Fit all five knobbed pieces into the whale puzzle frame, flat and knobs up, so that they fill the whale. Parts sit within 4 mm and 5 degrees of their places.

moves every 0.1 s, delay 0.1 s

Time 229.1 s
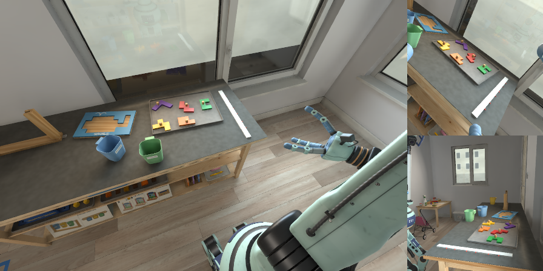C551 R574608339425513565566508575142t500418647i571541647m429541647e583523289

hold
B501501500
B505504500
B509509500
B514514500
B518518500
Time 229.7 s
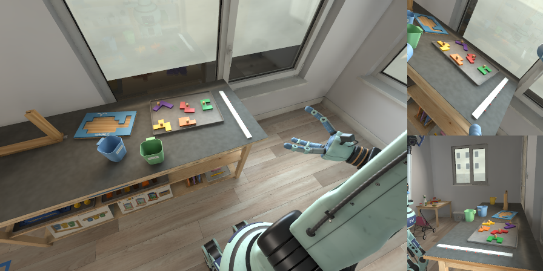C551 R574608339425513565566508575142t500418647i571541647m429541647e582523289

B522521500
B526525500
B530528500
B533531500
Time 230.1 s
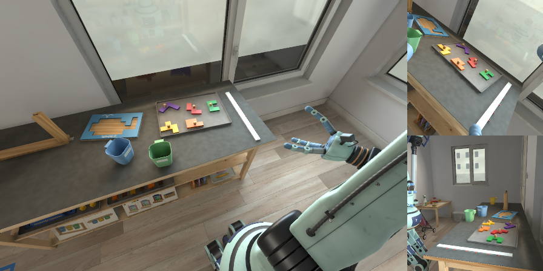C551 R574608339425513565566508575142t500418647i571541647m429541647e582523289

B534533500
B537536500
B538536499
B539537499
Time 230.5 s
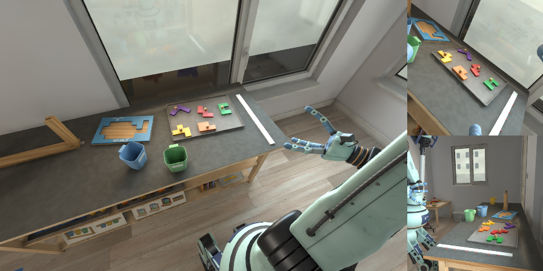C551 R574608339425513565566508575142t500418647i571541647m429541647e582523289

B540538500
B539537500
B538536500
B537536500
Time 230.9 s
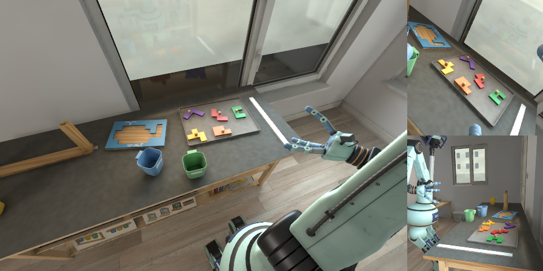C551 R574608339425513565566508575142t500418647i571541647m429541647e583523289

B534534500
B532531500
B529528500
B526525500
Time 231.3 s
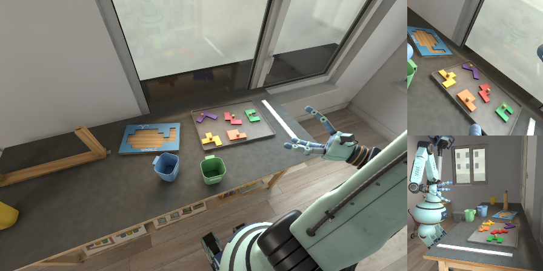C551 R574608339425513565566508575142t500418647i571541647m429541647e583523289

B522521500
B519517500
B515514500
B510510500
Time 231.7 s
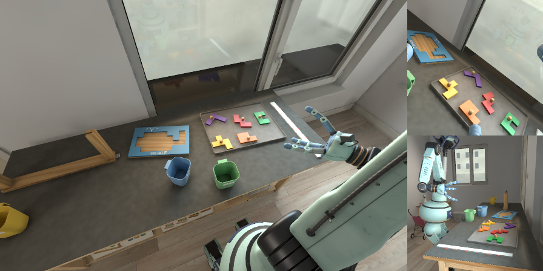C551 R574608339425513565566508575142t500418647i571541647m429541647e583523289

hold
hold
hold
hold
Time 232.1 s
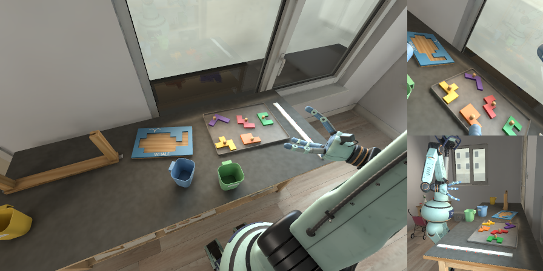C551 R574608339425513565566508575142t500418647i571541647m429541647e583523289

hold
hold
hold
hold
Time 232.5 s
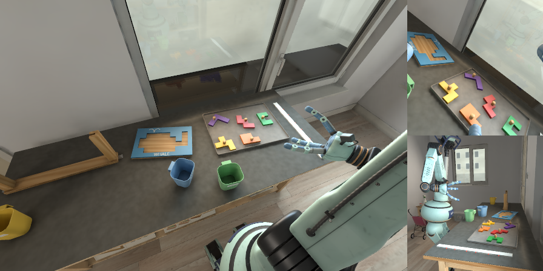C551 R574608339425513565566508575142t500418647i571541647m429541647e583523289

R504509503497500496500t500512500i490494500m510494500
R508520507494499491500
R516532512491499486500t500510499i491495499m509495499
R523539516488500481500t500506499i491495499m509495499
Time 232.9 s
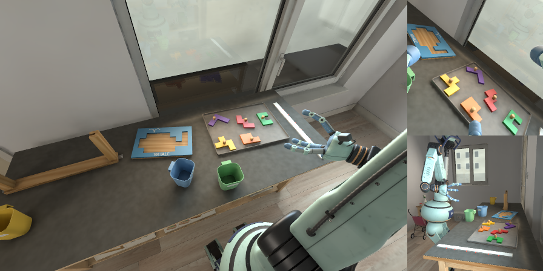C551 R576612340426521563566507575128t500428647i562536647m438536647e583523290

R531534518487500476500t500506500i490495500m510495500
R536522519487501474500t500506500i490494500m510494500
R541510521488502473500t500506500i489494500m511494500
R547502524489502472500t500507500i490494500m510494500
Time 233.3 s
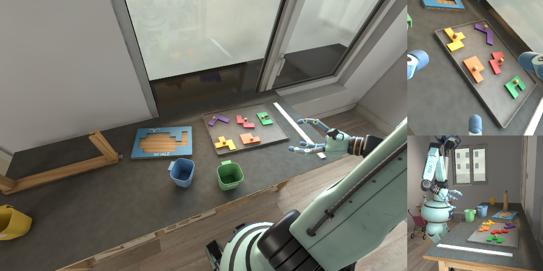C551 R589627347437554556566499575106t500436647i551530647m449530647e581523293

R551498527491502472500t500508500i490494500m510494500
R551497529494502472500t500509500i490494500m510494500
R549497533496502473500t500509500i490494500m510494500
R546498537497502475500t500509500i490494500m510494500
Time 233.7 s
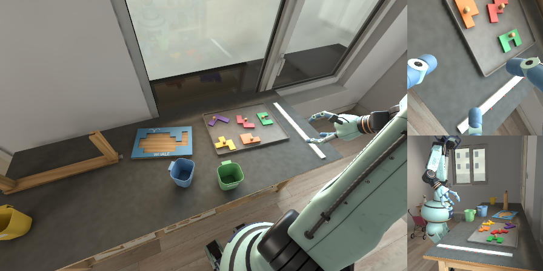C551 R611629358466581548564482575080t500446647i539523647m461523647e576522294

R542499542499501476500t500511500i490494500m510494500
R538499547501500477500t500512500i489494500m511494500
R528499552503499481500t500512500i490494500m510494500
R518499556505497483500t500512500i495497500m505497500
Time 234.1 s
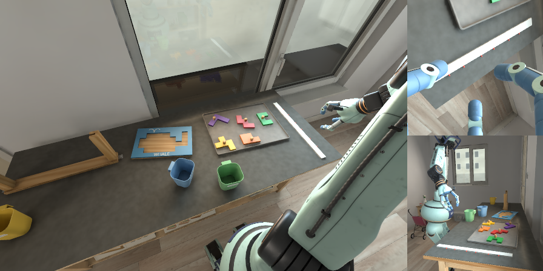C551 R631628376497589546555463575053t500459647i527515647m473516647e576526302

R505500559506494487500t500512500i496498500m504498500
R492500559506492491500t500502500i496498499m504498499
R480500556505490495500t500507497i487492494m514492494
R470500553504488499500t500503499i497498499m503498499
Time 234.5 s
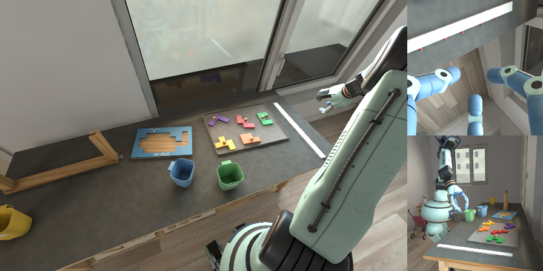C551 R635628401509585553540449576034t500472647i520512647m480512647e577534312

R461501546503487503500t500510497i492495496m508495496
R454501540502486505500t500501502i506504503m493504503
R448501533500484507500t500499501i502501501m498501501
R446502526498483508500t500498502i507504503m493504503
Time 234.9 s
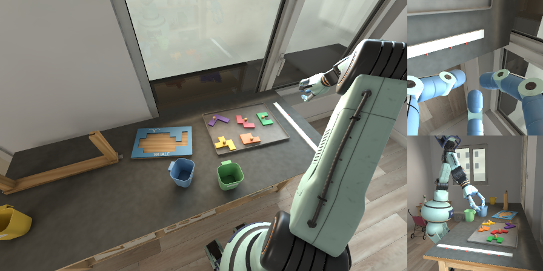C551 R622628420499583556528446580017t500479644i513507643m487507643e575543321

R442504520496483509500
R441505513494483510500
R440508505493482510500
R441511499492481510500
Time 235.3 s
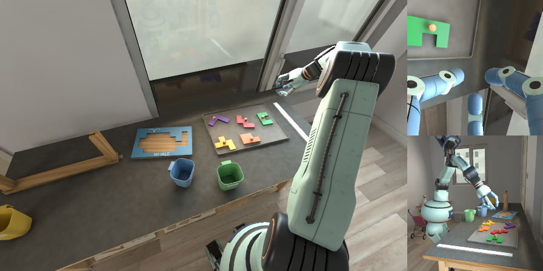C551 R594630431473584547512454588029t500477647i519511646m481511646e571550329

R442513494490481510500
R448515490490482509500
R461514489492486507500
R474511491494490505500
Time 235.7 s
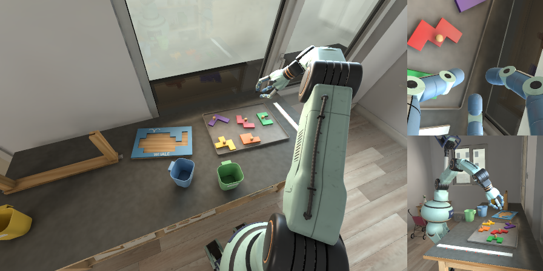C551 R569635429452584526493466594030t500477647i520511646m480511647e567559335

R487506494496495503500
R495503497498498502500
hold
R500500500
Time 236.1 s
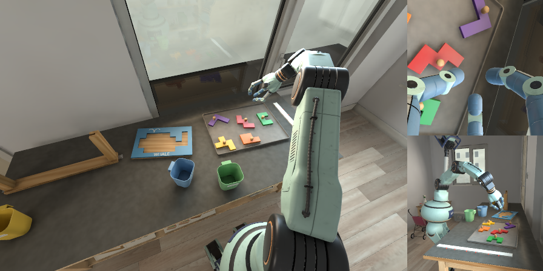C551 R561638426446583516485472595030t500477647i520511646m480511647e566563338

hold
hold
R500503500
R501509499e500509499
R501516499e500519498
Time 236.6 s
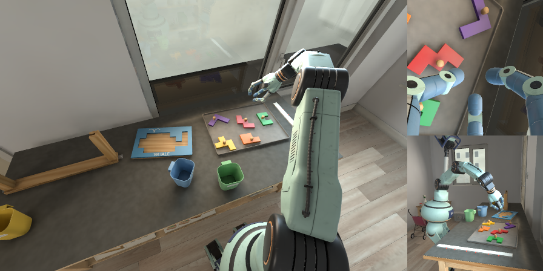C551 R561638426446582516485472595030t500477647i520511646m480511647e566563338

R501521498e500527498
R500522499500500500500e500528499
R499524501e500527500
R499522501e500524500
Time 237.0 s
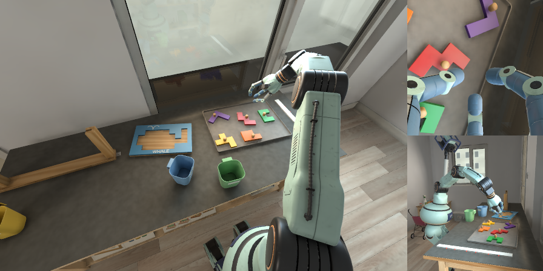C551 R562639425446583516485472595030t500477647i520511646m480511647e566565337

R500520501e500523499
R500519500e500522499
R500520500e500522500
R500520501e500521500
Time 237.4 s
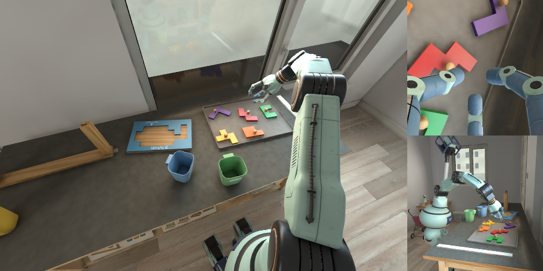C551 R562640425446583516485472595030t500477647i520511646m480511647e566567336

R500518501e500519500
R500518501e499519500
R500518500e499519500
R500515500e499517499
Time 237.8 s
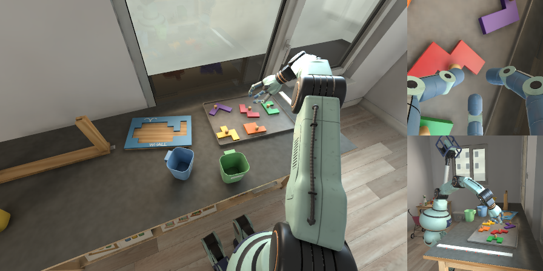C551 R562640425446583516485472595030t500477647i520511646m480511647e567568336

R500509500e499511499
hold
hold
hold
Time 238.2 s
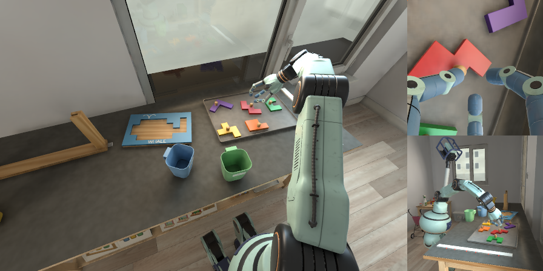C551 R563638424446583516485472595030t500477647i520511646m480511647e567566335

R500501500
hold
R498503499
R495509496501499500500
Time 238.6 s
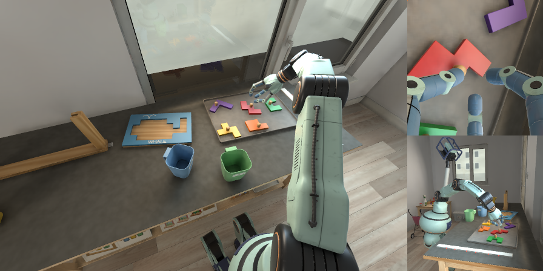C551 R563638424446583516485472595030t500477647i520511646m480511647e567567335

R494514494501498500500
R496517495
R499518498
R500517500
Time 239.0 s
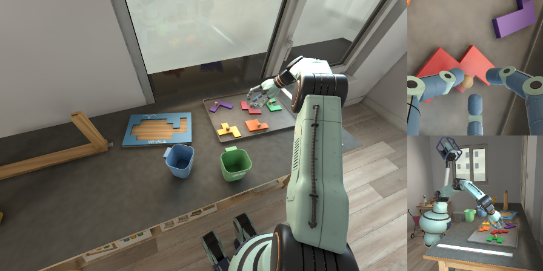C551 R561644422446582516484471594030t500477647i520511646m480511647e566566335

R500513500
hold
R500502500
hold
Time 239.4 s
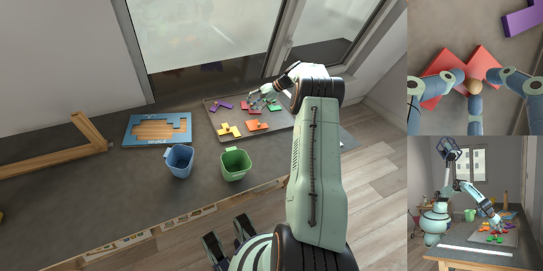C551 R561649422446582516484471594029t500478646i520511646m480511647e566568335

hold
Rt500504500i496498500m504498500
R500503501
Rt500505500i496498500m504498500
Rt500499501i496498500m504497500
R499501500i496498500m504497500
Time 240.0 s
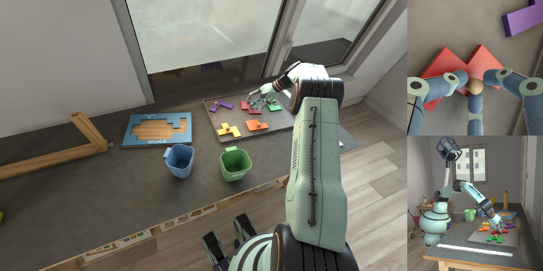C551 R561649422446582516484471594021t500482646i516509647m484510647e566569336

Ri496497500m504497500
Rt500501500i497498499m503499499
Rt500506498i492496496m508496496
Rt500510496i487493492m513493492
R500500500
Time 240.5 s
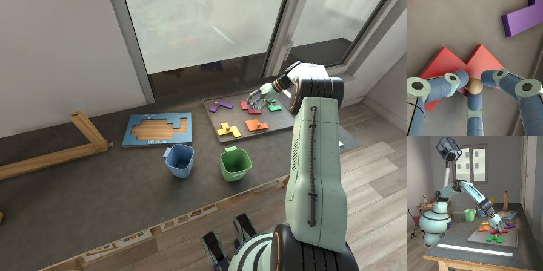C551 R560649422446583516484471594016t500484646i514508647m487508647e566568336

R500493500500500499500t500506497i490495494m510494494
R500485500499500498500
R499477500499500498500i491495495
R500473500499500497500i492496496m509495495
